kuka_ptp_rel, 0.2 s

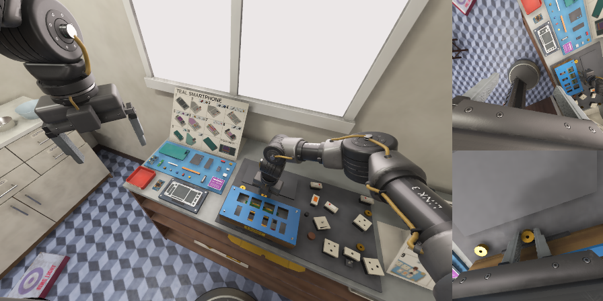R joints 75 12 -110 71 -63 -7 -4, 544 -138 824, 0 0 -100, -44 -90 0, 26. L joints 145 39 -115 131 -71 39 -152, 380 259 1267, 0 0 -100, 48 -88 0, 110. Torso joints 839. Base. Camera 130 5 1536, 69 4 -72, 6 -100 0

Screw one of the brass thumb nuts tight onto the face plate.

R: PTP_REL {A1 0.00, A2 0.01, A3 0.02, A4 0.05, A5 -0.02, A6 -0.03, A7 0.03}
R: GRIP(15.3)
